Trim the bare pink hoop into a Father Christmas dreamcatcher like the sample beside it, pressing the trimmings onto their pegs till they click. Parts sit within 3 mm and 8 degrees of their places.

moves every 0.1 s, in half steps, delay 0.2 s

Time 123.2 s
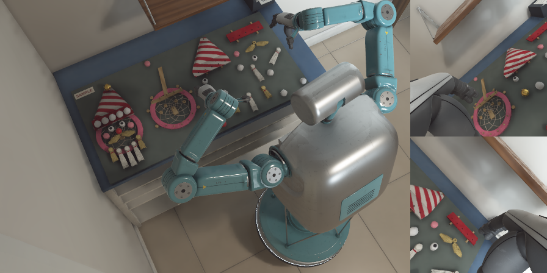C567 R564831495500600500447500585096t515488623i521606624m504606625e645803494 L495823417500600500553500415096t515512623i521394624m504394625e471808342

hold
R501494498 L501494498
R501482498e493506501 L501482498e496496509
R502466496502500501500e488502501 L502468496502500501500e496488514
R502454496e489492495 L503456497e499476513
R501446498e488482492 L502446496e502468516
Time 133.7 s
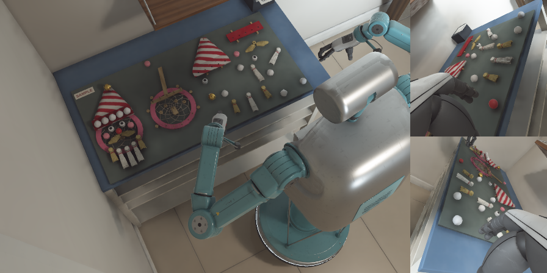C567 R622861489500600500400500501096t515488623i521606624m504606625e707824456 L504862409500600500487500401096t515512623i521394624m504394625e491836317

B530539549
B531541551
B528536546
B521527535
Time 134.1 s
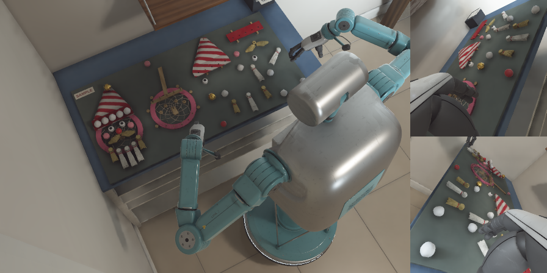C567 R588861491500600500401500488096t515488623i521606624m504606625e681824467 L481862396500600500499500400096t515512623i521394624m504394625e482836306

B511514519
B506506510
B512509516
B524519532
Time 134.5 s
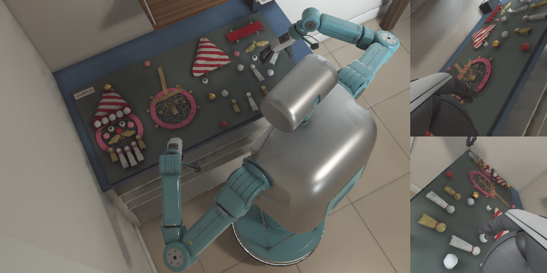C567 R563861489501600500402501479096t515488623i521606624m504606625e653824475 L465862385500600500508500400096t515512623i521394624m504394625e473836294

B535529546
B540534552
B538532550
B531526542
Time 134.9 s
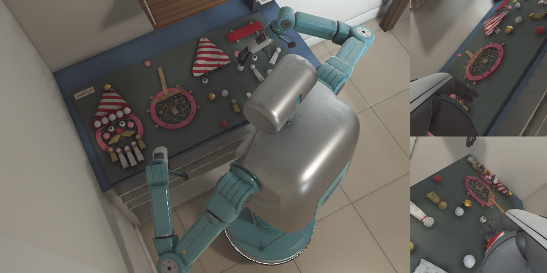C567 R535861489500600500405500469096t515488623i521606624m504606625e632824483 L449862375500600500519500402096t515512623i521394624m504394625e468836286

B520517528
hold
hold
hold
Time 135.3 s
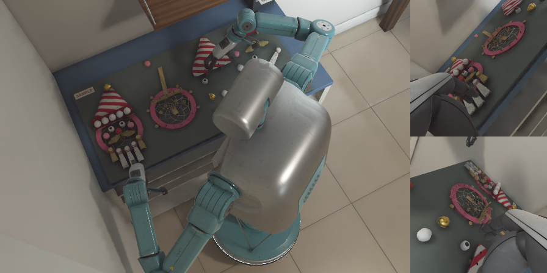C567 R506861484501600500409501459096t515488623i521606624m504606625e598824490 L433862361500600500530500405096t515512623i521394624m504394625e461836274

hold
hold
hold
hold
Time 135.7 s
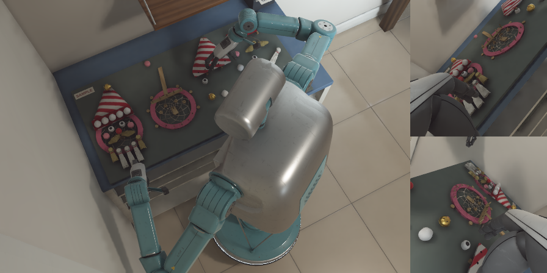C567 R508861484500600500409500459096t515488623i521606624m504606625e599824489 L434862362500600500529500404096t515512623i521394624m504394625e461836274

hold
hold
hold
Ri501500500
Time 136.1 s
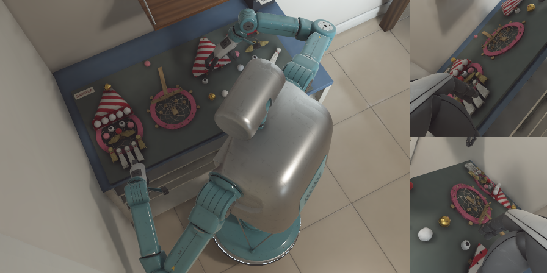C567 R508861484500600500409500459096t515488623i522605624m504606625e599824490 L434862362500600500529500404096t515512623i521394624m504394625e461836274

Ri502500500m501500500
Ri502500500m502500500
Rm502500500
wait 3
R501500498500498500500i500498501 L501500498
R504502491500488500500t500505501i500491501m500494500 L503500488500506500500
R507502479500476500500t500511501i500487501m500488500 L506500476500514500500
R512504464500458500500t500508501i501493500m500488500 L508502462500524500500
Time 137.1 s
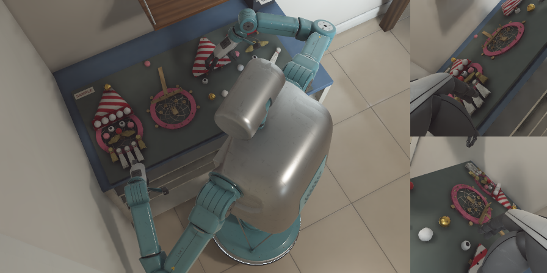C567 R508861484500600500409500458096t515488623i523604625m506606625e598824489 L435862362500600500529500404096t515512623i521394624m504394625e461836273

R517506451500444500500t500506500i501497500m500495500 L511502450500530500500
R520508445500438500500t500501500i501500500 L511500446500534500500
R521510444500434500500t500510501i500495500m500496500 L512500448500532500500
R521510442498432499500t500502500i500499500m500498500 L509500460500526500500
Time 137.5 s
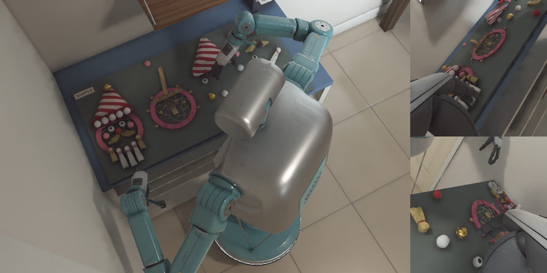C567 R511862476500600500428500431081t515498624i524594626m506594625e596825490 L437862353500600500511500401096t515512623i521394624m504394625e466833268

R521512442498434499500t500509501i499497501m500496500 L505500474498518499500
R521514444500434500500t500498500i500501500m501500500 L502500486498508499500
R519516443500434500500
R519516443500434500500t500496499m500501500
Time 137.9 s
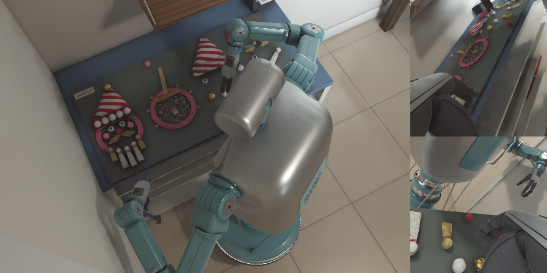C567 R515864464500600500468500405071t515505625i524591626m506591625e590830491 L438862346500600500495500400096t515512623i521394624m504394625e472833265

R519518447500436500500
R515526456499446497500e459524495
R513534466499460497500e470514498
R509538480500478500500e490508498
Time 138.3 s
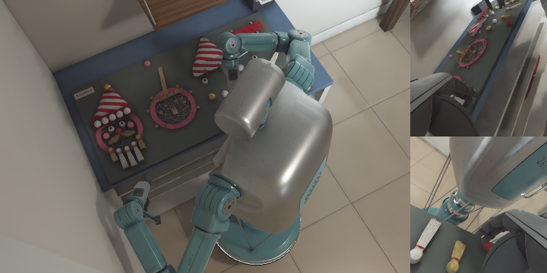C567 R519868454499600500510500400075t515502625i524592626m507592625e580837490 L438862345500600500495500400096t515512623i521394624m504394625e472833265

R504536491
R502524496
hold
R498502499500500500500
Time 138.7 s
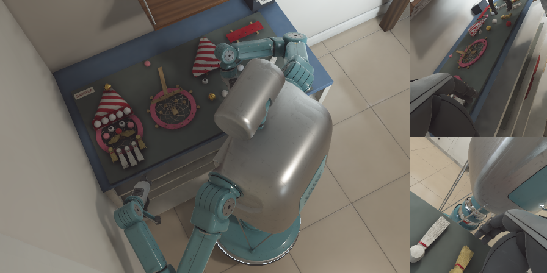C567 R521876449500600500529500404076t515501624i524592626m506592625e576840489 L438862345500600500495500400096t515512623i521394624m504394625e472833265

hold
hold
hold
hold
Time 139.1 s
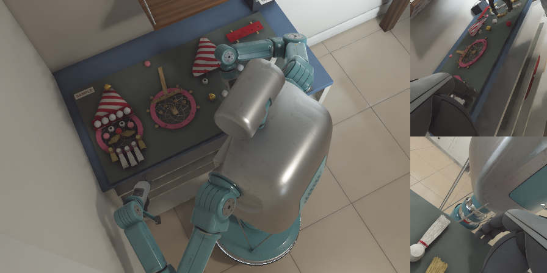C567 R521876448500600500529500404076t515501624i524592626m506592625e576840489 L438862345500600500495500400096t515512623i521394624m504394625e472833265

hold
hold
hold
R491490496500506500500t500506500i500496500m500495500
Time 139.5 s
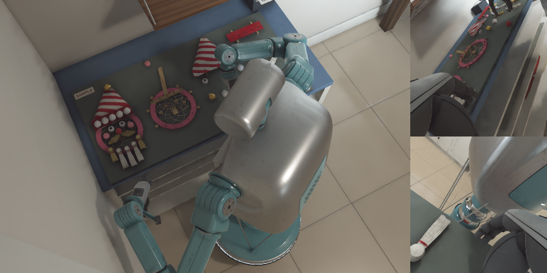C567 R521876448500600500529500404076t515501624i524592626m506592625e576840489 L438862345500600500495500400096t515512623i521394624m504394625e472833265

R479480488500516500500t500511500i500490500m500489500
R455484473500534500500t500512500i500489500m500488500
R433492459500552500500t500512500i500489500m500488500
R421498452500562500500t500511500i500488500m500488500
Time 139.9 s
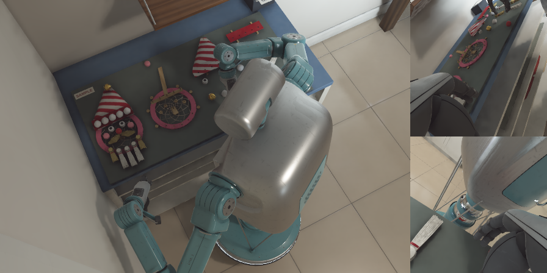C567 R519874447500600500524500403066t515506624i524587626m506587625e575840489 L438862345500600500495500400096t515512623i521394624m504394625e472833265

R419498451500564500500t500509500i500495500m500495500
R427496457500564500500t500502500i500494500m500496500
R440496467499566502500t500502500
R463498490499564502500t500505499i499495499m500495499
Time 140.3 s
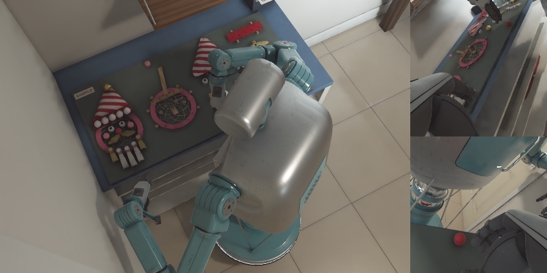C567 R502873437501600500477501403038t515521624i524574626m506573625e567847485 L438862345500600500495500400096t515512623i521394624m504394625e472833265

R490500513499560502500t500501500i500499500m500499500e542508488
R528500545499546502500t500501500
R560500568500530500500
R577502578500520500500
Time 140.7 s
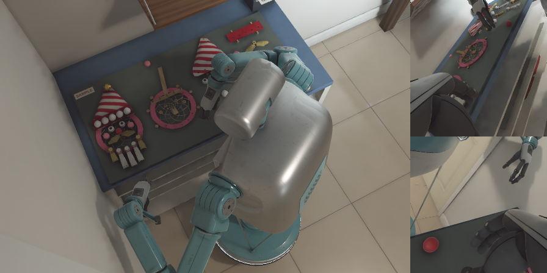C567 R496873437500600500438500422032t515523624i524570625m506570625e568850481 L438862345500600500495500400096t515512623i521394624m504394625e472833265

R578504576500516500500
R565502561500512500500
R549500548500510500500
R539500539500508500500
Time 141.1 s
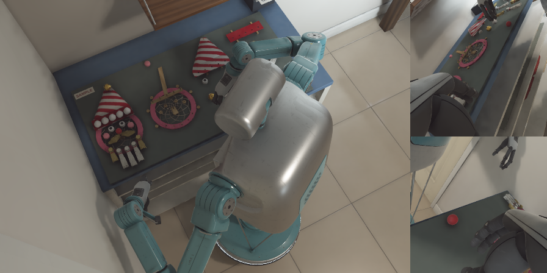C567 R509873451500600499427499431033t515523624i524571626m506571625e593836486 L438862345500600500495500400096t515512623i521394624m504394625e472833265

R539502539501508498500e545438496
R546502544501510498500e555490465
R553502552500512500500
R550510546501510498500
